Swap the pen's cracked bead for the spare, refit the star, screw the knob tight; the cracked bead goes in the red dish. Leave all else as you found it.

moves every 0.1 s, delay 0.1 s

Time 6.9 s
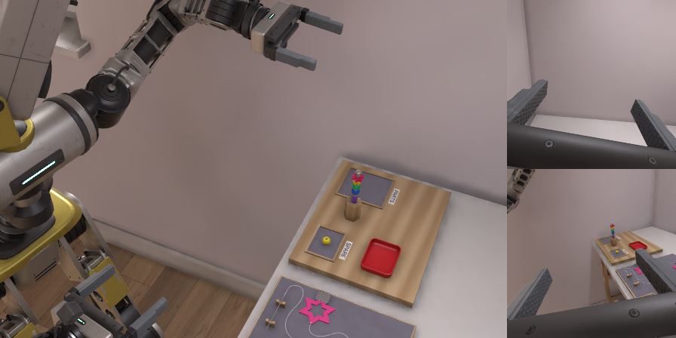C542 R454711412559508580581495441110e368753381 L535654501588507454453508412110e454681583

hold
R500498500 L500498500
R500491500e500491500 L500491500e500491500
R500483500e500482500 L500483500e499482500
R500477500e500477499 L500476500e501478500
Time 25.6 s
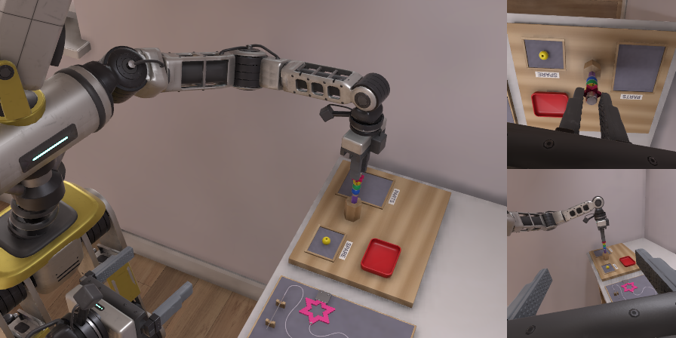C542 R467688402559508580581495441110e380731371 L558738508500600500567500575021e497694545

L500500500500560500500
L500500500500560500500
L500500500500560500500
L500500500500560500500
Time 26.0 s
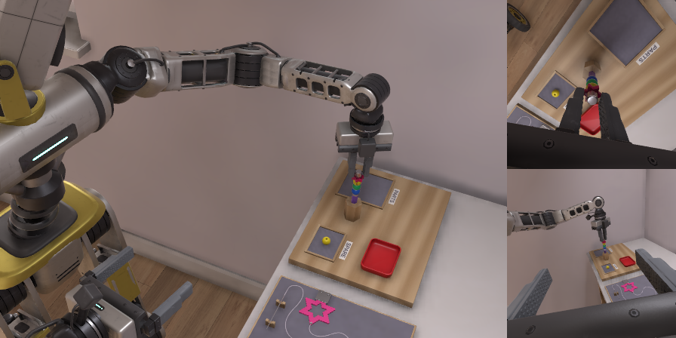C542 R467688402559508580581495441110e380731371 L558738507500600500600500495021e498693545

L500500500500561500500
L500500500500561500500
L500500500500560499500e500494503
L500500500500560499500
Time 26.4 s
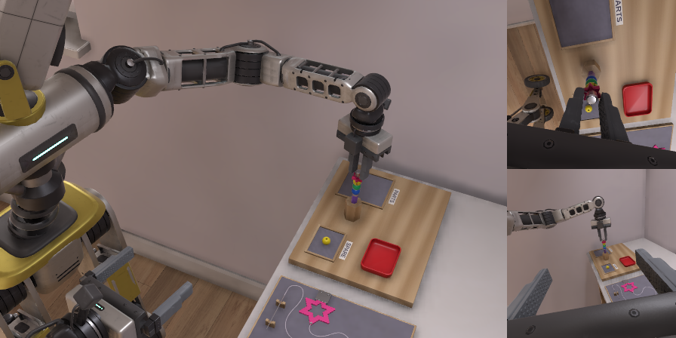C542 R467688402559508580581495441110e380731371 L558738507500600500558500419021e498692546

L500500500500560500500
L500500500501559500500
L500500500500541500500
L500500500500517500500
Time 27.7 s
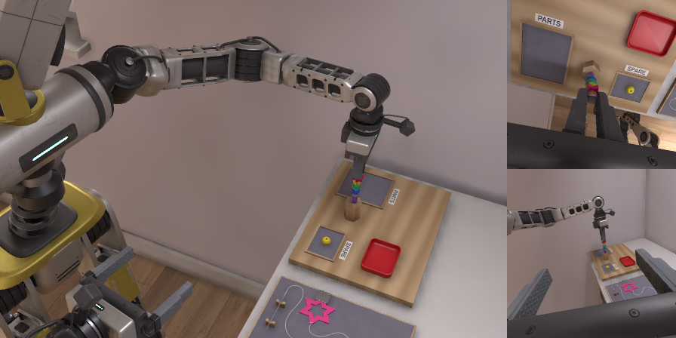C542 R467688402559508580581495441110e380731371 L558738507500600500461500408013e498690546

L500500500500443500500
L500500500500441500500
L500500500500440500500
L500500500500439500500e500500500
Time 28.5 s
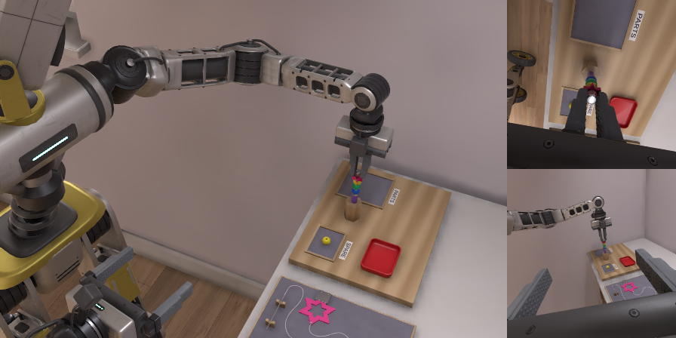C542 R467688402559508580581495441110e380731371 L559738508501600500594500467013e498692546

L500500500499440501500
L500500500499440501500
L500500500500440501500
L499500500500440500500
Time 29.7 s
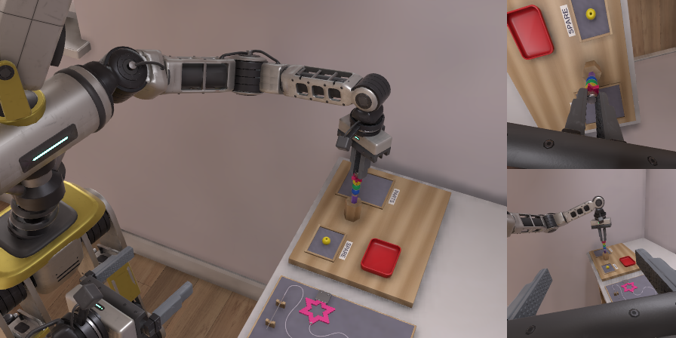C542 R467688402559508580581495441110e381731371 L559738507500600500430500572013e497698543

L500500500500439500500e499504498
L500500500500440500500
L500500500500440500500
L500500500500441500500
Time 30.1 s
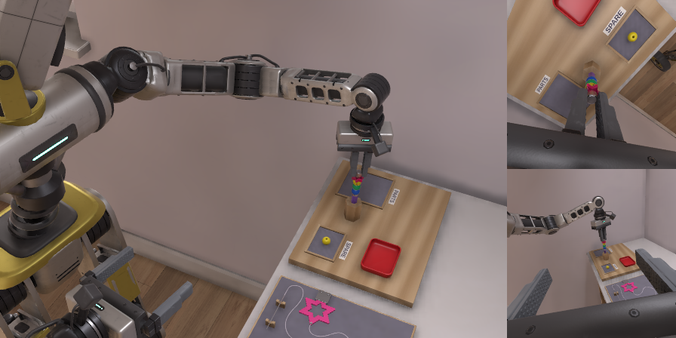C542 R467688402559508580581495441110e380731371 L559738508500600500400500491013e497700542

L499500500500460500500
L499500500500483500500
hold
hold
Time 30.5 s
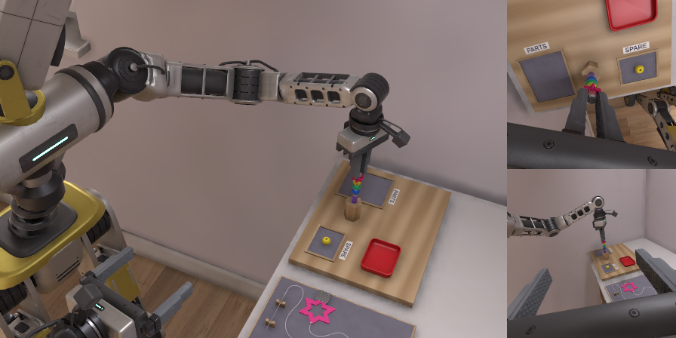C542 R467688402559508580581495441110e380731371 L558738508501600500422500437013e497702541

L500500500500501501510
L500500500500501501508
L500500499500500500500
hold
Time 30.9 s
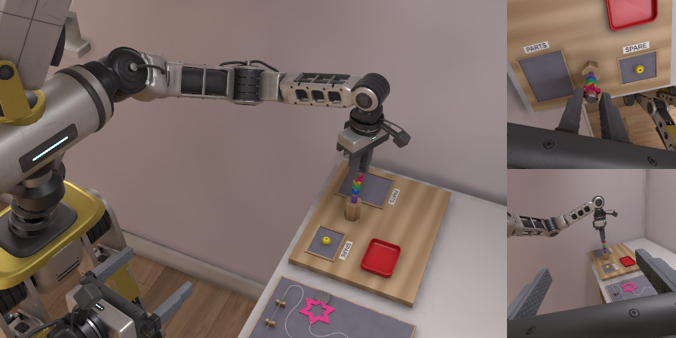C542 R467688402559508580581495441110e380731371 L558738508500600500422500438021e497702540

L500500500500502500500
L500500500500520500500
L500500500500543500500
L500500500500557500500
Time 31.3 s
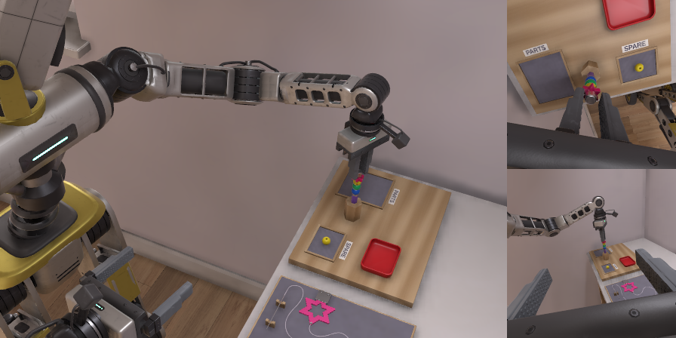C542 R467688402559508580581495441110e380731371 L558738507500600500415500447021e497702540

L500500501500560500500
L500500500500560500500
L500499500500560500500
L500499500500560500500
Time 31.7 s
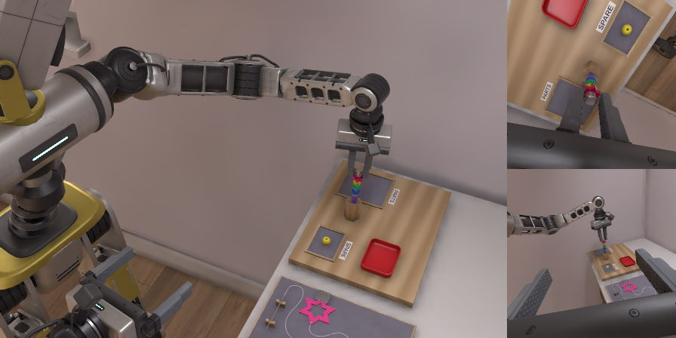C542 R467688402559508580581495441110e380731371 L558738507500600500404500529021e497699542

L500500500500560500500
L500500500500561500500e501492504
L500500500500561500500
L500500500500560500500
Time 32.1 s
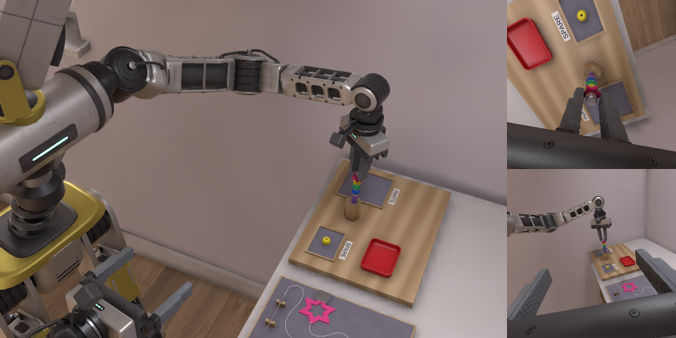C542 R467689402559508580581495441110e380731371 L558738507500600500463500593021e497696544

L500500500500560500500
L501500501500560500500
L500500500500560500500
L500500500500560500500
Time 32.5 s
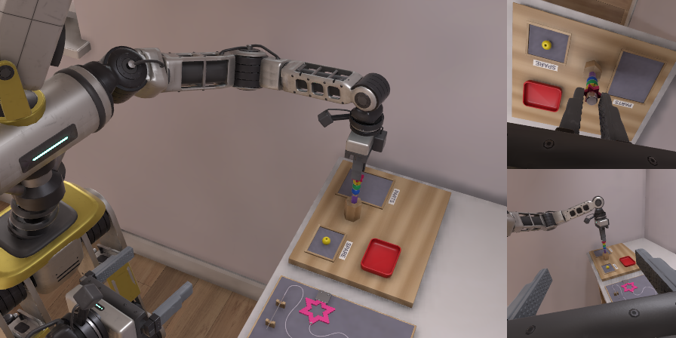C542 R467688402559508580581495441110e380731371 L558738508500600500549500587021e498694545

L500500500500561500500
L500500500501561500500
L500500500501560500500
L500500500500560500500
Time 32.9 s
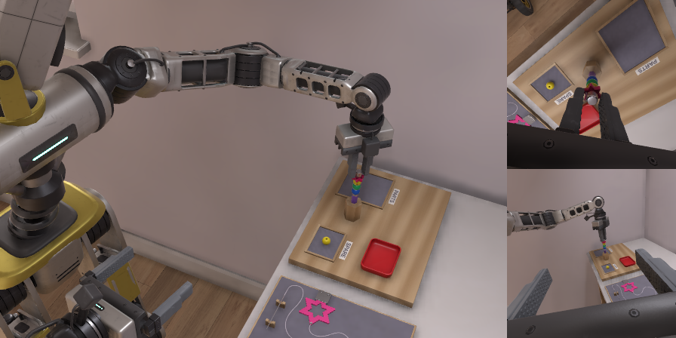C542 R467688402559508580581495441110e380731371 L558738508500600500599500517021e498693545

L500500500499560500500
L500500500500560500500
L500500500500560500500
L500500500500561500500
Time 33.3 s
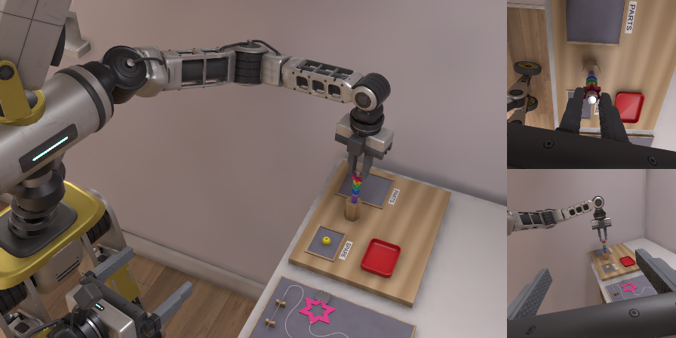C542 R467688402559508580581495441110e380731371 L558738508500600500575500434021e498692546

L500500500500561500500
L500500500500560500500
L500500500500558500500e500495502
L500500500500540500500
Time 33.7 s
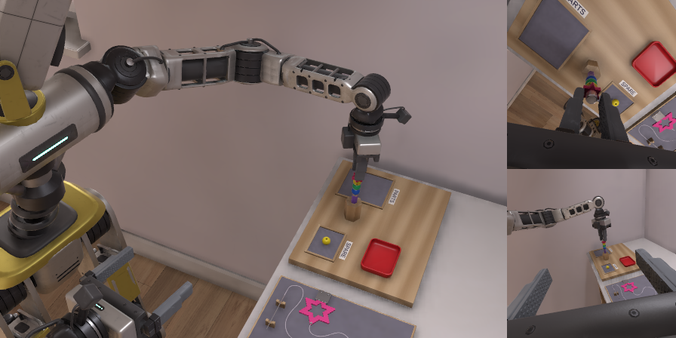C542 R467688402559508580581495441110e380731371 L558738507500600500496500400021e498691546

L500500500500517500500
L500500500
hold
L500500500500500500489
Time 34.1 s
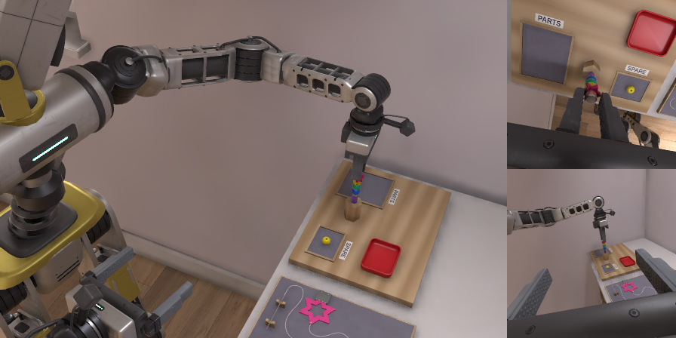C542 R467688402559508580581495441110e380731371 L558738508500600500461500408021e498690546

hold
L500500500500498500496
L500500500500480500500
L500500500500457500500
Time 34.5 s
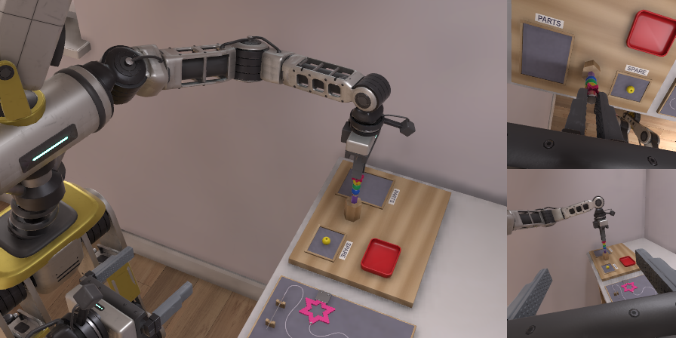C542 R467688402559508580581495441110e380731371 L558738507500600500461500408013e498690546

L500500500500443500500
L500500500500440500500
L500500500500440500500
L500500500500440500500
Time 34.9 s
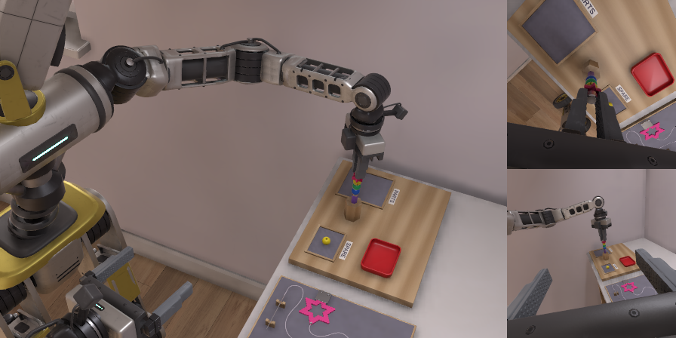C542 R467688402559508580581495441110e380731371 L558738507500600500534500406013e498691546

L500500500500439500500
L500500500500439500500e500500500
L499500500500440500500
L500500500500440500500
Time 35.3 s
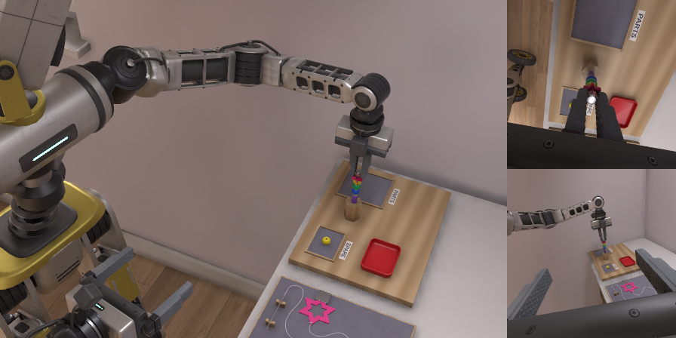C542 R467688402559508580581495441110e380731371 L559738508500600500595500468013e498692546

L500500500500440501500
L500500500500440501500
L499500500500439500500
L499500500500439500500
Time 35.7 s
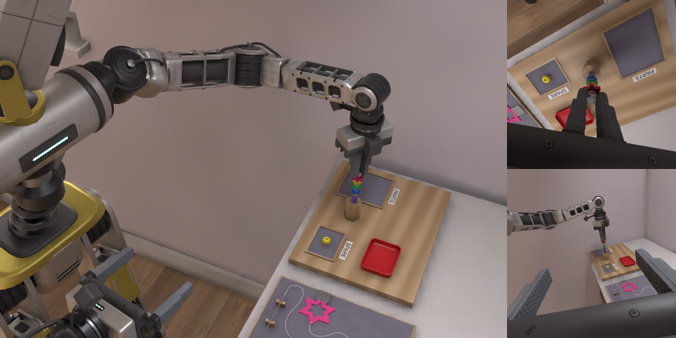C542 R467688402559508580581495441110e380731371 L559738508500600500585500553013e498693545

L500500500499440500500
L500500499499440500500e500502499
L500500499500440500500
L500500499500440500500
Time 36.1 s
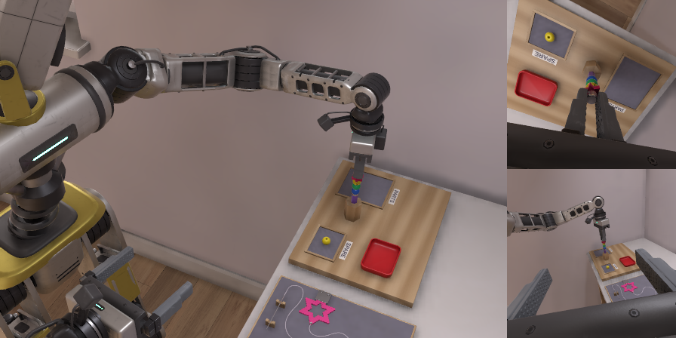C542 R467688402559508580581495441110e380731371 L559738508500600500512500599013e498695544

L500500500499439500500
L500500500499439500500
L500500500499440500500
L500500500500440500500
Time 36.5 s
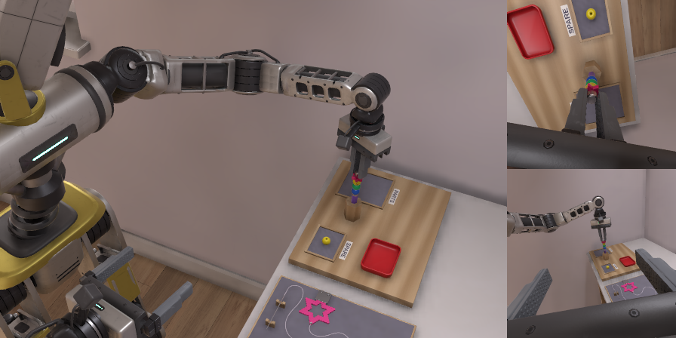C542 R467688402559508580581495441110e380731371 L559738508500600500430500572013e497697543

L500500500500440500500e500504498
L500500500500440500500
L500500500500440500500
L499500500500441500500
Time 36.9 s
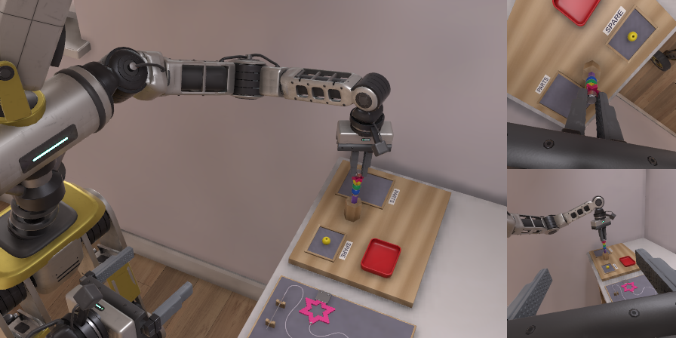C542 R467689402559508580581495441110e381731371 L559738508500600500400500491013e497700542

L499500500500459500500
L500500499500483500500
hold
L500500500
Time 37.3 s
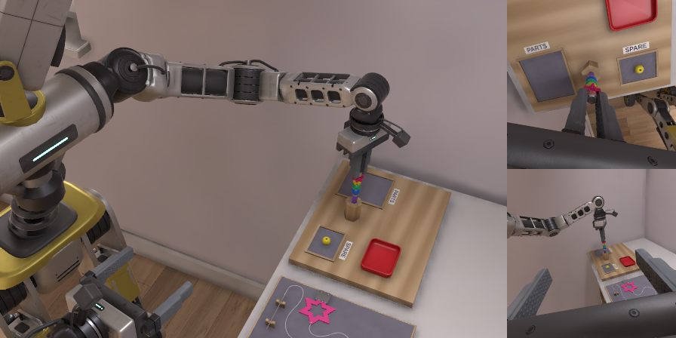C542 R467688402559508580581495441110e381731371 L558738508500600500422500437013e497702540

L500500500500500500510
L500500500500500500508
hold
hold
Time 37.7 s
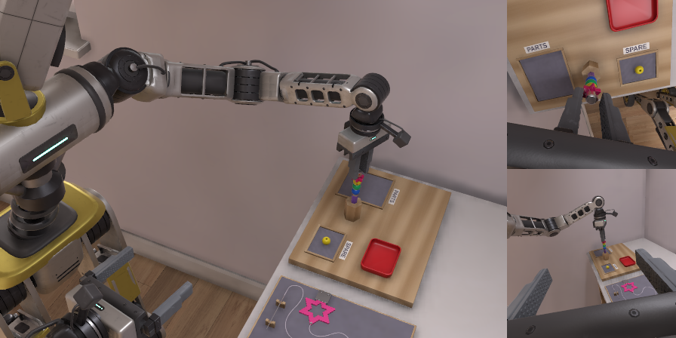C542 R467688402559508580581495441110e381731371 L559738507500600500422500437021e497702540

L500500500500502500500
L500500500500520500500
L500500500500543500500
L500500500500557500500
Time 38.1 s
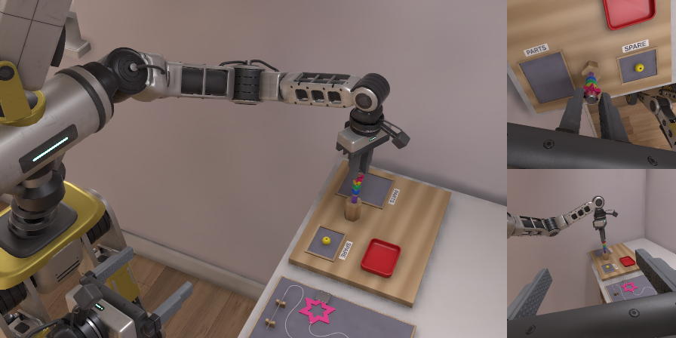C542 R467688402559508580581495441110e381731371 L558738507500600500415500447021e497702541

L500500500500560500500
L500500500500560500500e501491505
L500500500500560500500
L500500500500561500500
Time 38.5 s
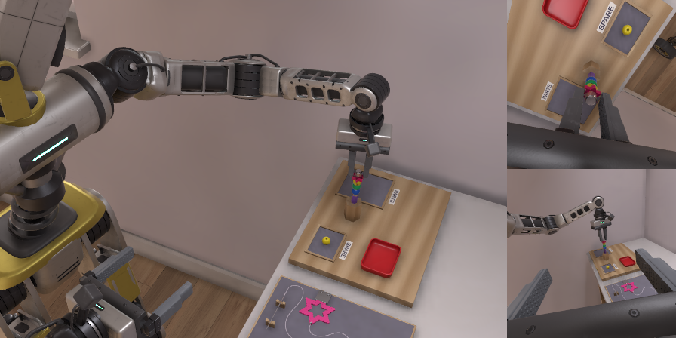C542 R467688402559508580581495441110e381731371 L558738507500600500404500529021e497699543

L500500500500561500500
L500499500500560500500
L500500500500560500500
L500500500500560500500
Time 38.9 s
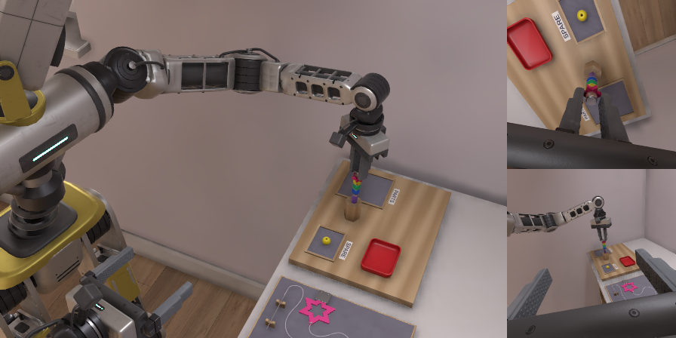C542 R467688402559508580581495441110e381731371 L558738507500600500463500593021e497696544

L500500500500560500500
L500500500500560500500
L500500500501561500500
L500500500500561500500
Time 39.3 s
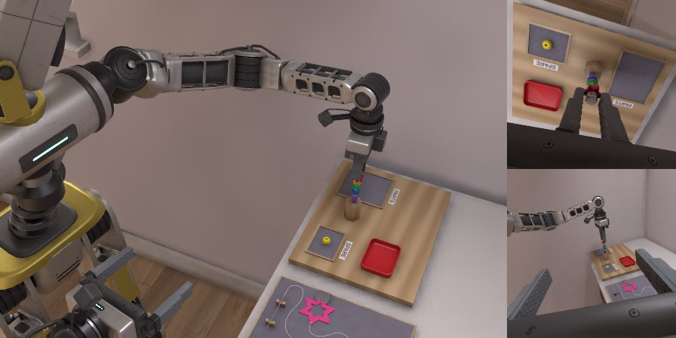C542 R467688402559508580581495441110e381731371 L558738507500600499549501587021e498695545

L500500500500560500500
L500500501500560500500
L500500500500560500500
L500500500500560500500e501493502
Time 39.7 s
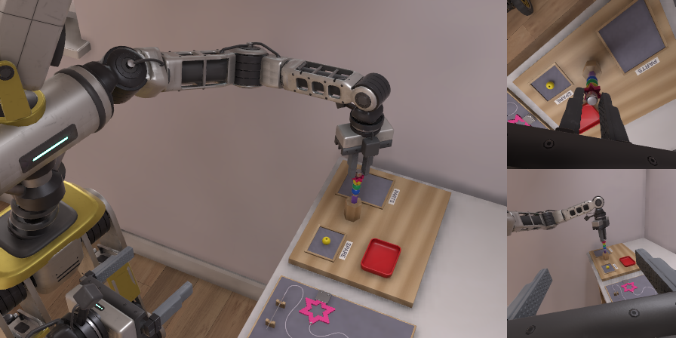C542 R467688402559508580581495441110e381731371 L558738508500600500599500517021e498693545

L500500500500560500500
L500500500500561500500
L500500500500561500500
L500500500500560499500
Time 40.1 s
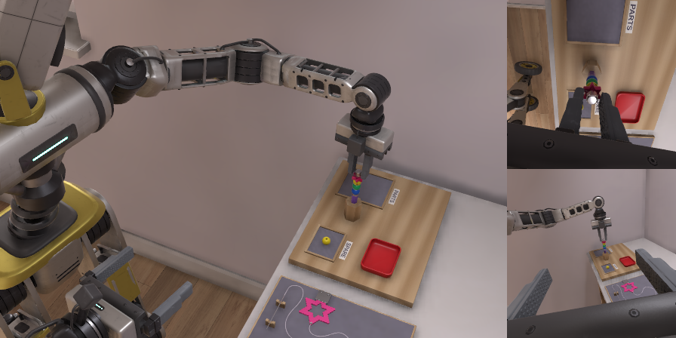C542 R467688402559508580581495441110e381731371 L558738507499600500575500434021e498691546

L500500500500560499500
L500500500500560500500
L500500500500559500500
L500500500500541500500
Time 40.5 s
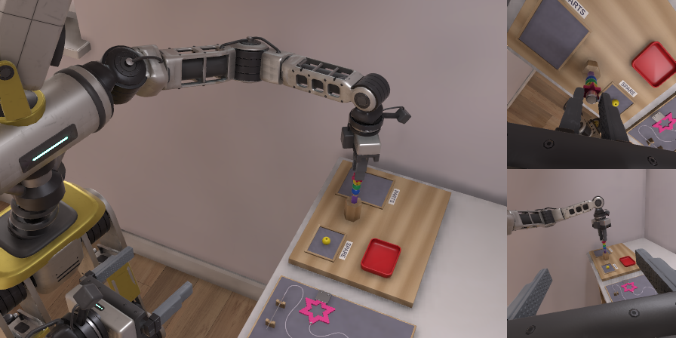C542 R467688402559508580581495441110e380731371 L558738507500600500496500400021e498690546

L500500500500517500500
hold
hold
L500500500500500500488
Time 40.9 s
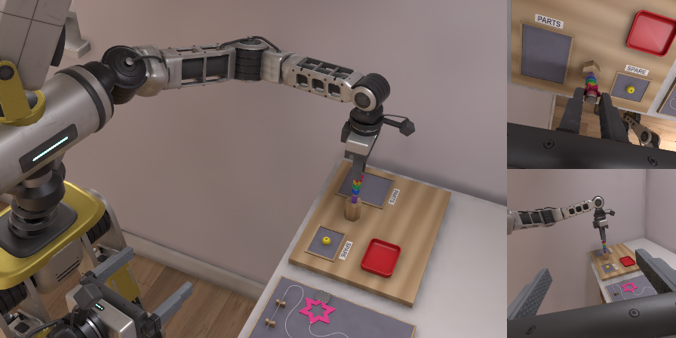C542 R467688402559508580581495441110e381731371 L558738507500600500460500408021e498690546

hold
hold
hold
L500500500500491500500
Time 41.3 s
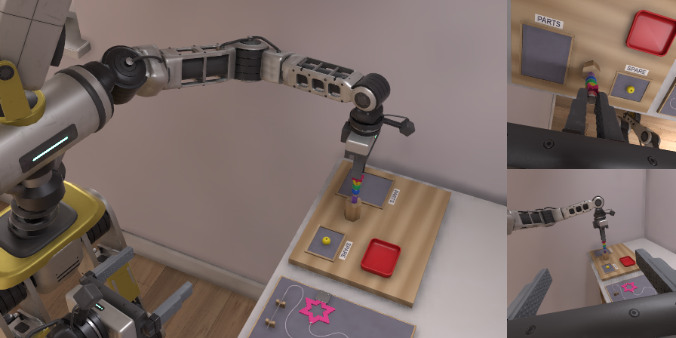C542 R467688402559508580581495441110e381731371 L558738507500600500460500408013e498690546

L500500500500469500500
L500500500500451500500
L500500500500444500500
L500500500500443500500
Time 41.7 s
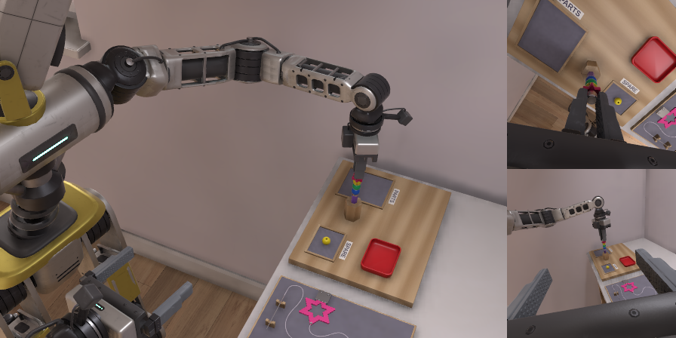C542 R467688402559508580581495441110e381731371 L558738507500600500510500400013e498691546

L500500500500443501500
L500500500500443501500e500498500
L500500500500442500500
L499500500500442500500
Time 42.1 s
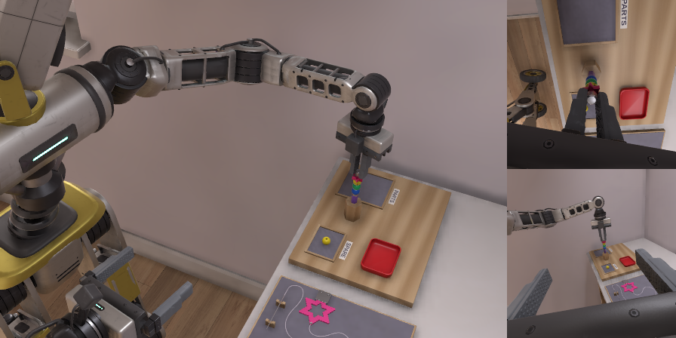C542 R467688402559508580581495441110e381731371 L559738507500600500581500441013e498691546

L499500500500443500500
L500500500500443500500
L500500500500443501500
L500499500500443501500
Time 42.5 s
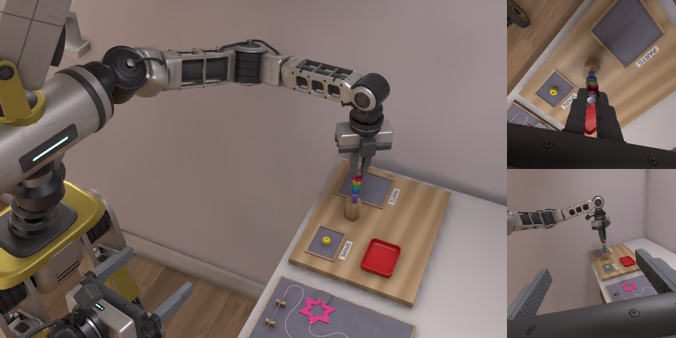C542 R467688402559508580581495441110e381731371 L558738508500600500598500522013e498692546

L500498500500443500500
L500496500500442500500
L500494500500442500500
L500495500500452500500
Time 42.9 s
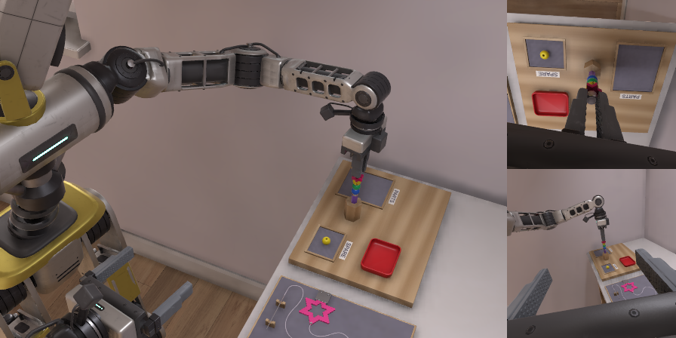C542 R467688402559508580581495441110e381731371 L558737508500600500548500588013e498694545

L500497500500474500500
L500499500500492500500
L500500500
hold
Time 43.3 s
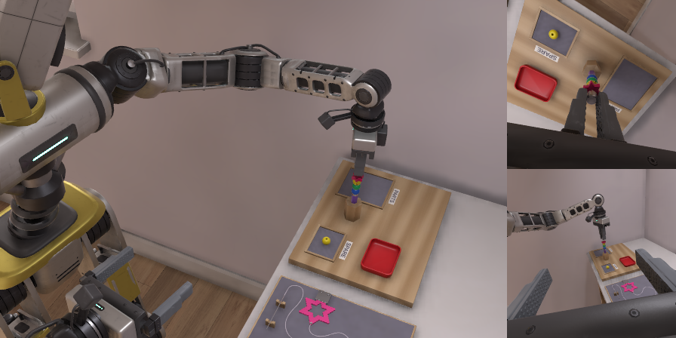C542 R467688402559508580581495441110e381731371 L558736508500600500516500599014e498694544

hold
L500499500
L501496503500502500500
L502493509500506500500
L504496518500514500500
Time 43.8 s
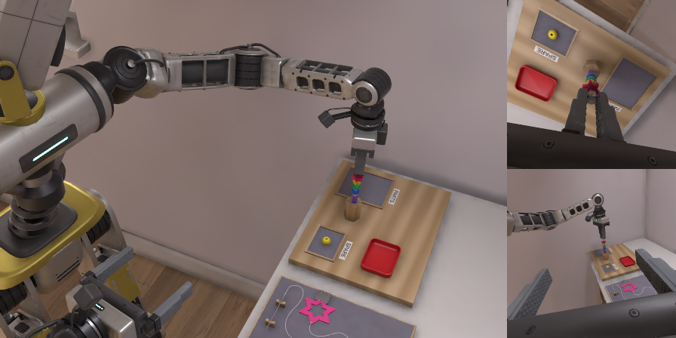C542 R467688402559508580581495441110e381731371 L559735508500600500519500598013e498694544

L506508528500524500500
L508521533500533500500
L508530531500539500500
L507534527500543500500
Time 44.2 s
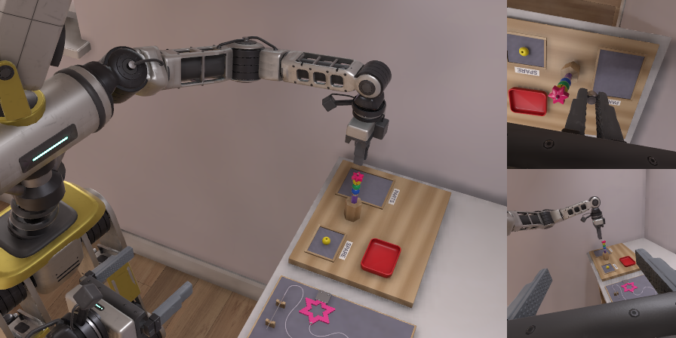C542 R467688402559508580581495441110e381731371 L561740520500600500555500584013e496692549

L505538522500544500500
L504540517500542499500
L503542512500538499500
L502539508500532500500
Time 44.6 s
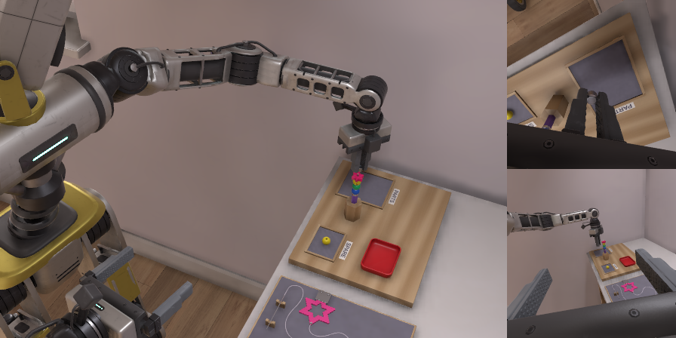C542 R467688402559508580581495441110e381731371 L563756529500600499593500536013e494695549

L500531504501522500500
L500522501501513499500
L500516500
L500512500500501500500
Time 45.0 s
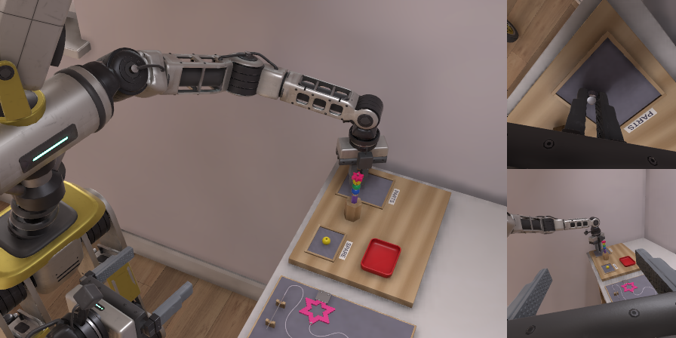C542 R467688402559508580581495441110e381731371 L564769530500600500600500508013e494699547

L500506500
L500502500
hold
hold
L500500500500500500529
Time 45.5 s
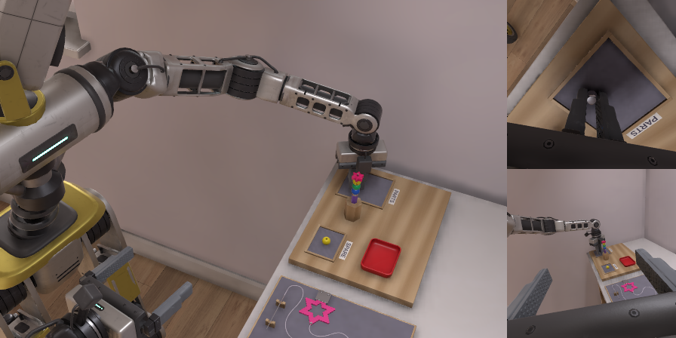C542 R467688402559508580581495441110e381731371 L564771531500600500600500508013e495701545

hold
hold
L500500500
L500497500
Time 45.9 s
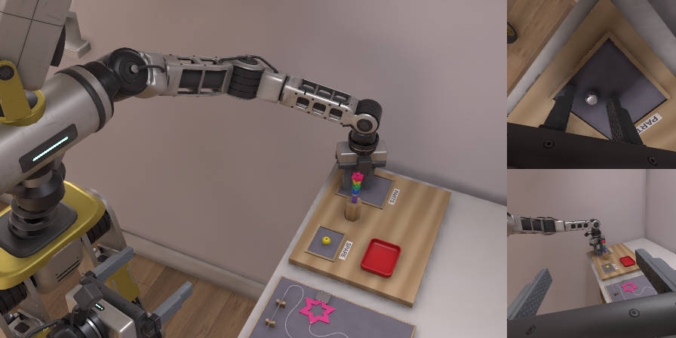C542 R467688402559508580581495441110e381731371 L563771531500600500600500508042e495701546

L500491500
L501481499501504500500
L501470498505514500500
L500462496510525499500
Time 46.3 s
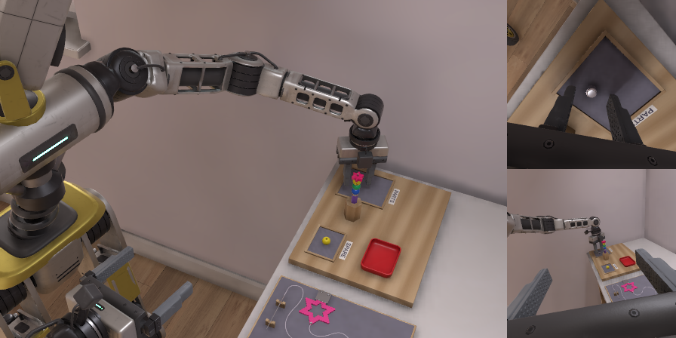C542 R467688402559508580581495441110e381731371 L564765530500600501600500503042e494699547

L499458492514534498500
L499458489515539496500
L499462486515541493500
L498465483514541491500
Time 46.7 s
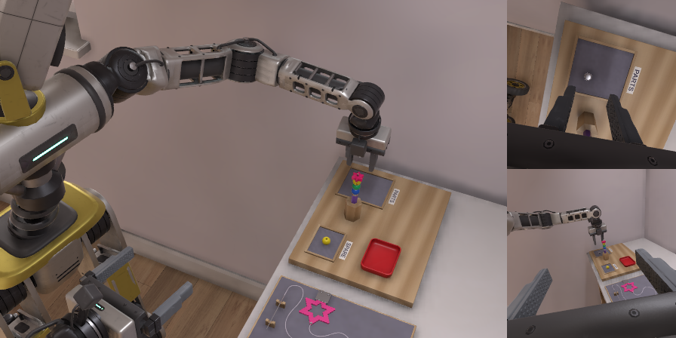C542 R467688402559508580581495441110e381731371 L564748527511598519588500453042e495693550

L496467478512541489500
L495470473509540488500
L493477469507537487500
L493487469505531488500
